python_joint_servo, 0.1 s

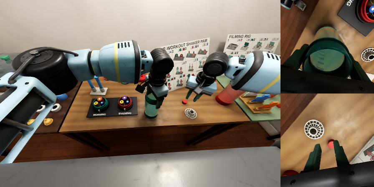R joints 114 59 -95 112 88 -85 82, 462 -298 111, 0 0 -100, 50 87 0, 29. L joints 117 -1 -94 84 94 -86 15, 448 -85 136, 0 0 -100, 94 35 0, 83. Torso joints 433. Base. Camera 176 -4 518, 63 -4 -77, -6 -100 0
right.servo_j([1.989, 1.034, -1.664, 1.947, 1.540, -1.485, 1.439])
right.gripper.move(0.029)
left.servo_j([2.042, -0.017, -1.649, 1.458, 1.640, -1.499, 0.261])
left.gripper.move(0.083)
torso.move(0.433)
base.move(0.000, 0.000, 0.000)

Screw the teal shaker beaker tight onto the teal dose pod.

right.servo_j([1.989, 1.034, -1.664, 1.948, 1.540, -1.485, 1.440])
left.servo_j([2.057, -0.012, -1.634, 1.462, 1.653, -1.516, 0.287])
left.gripper.move(0.073)
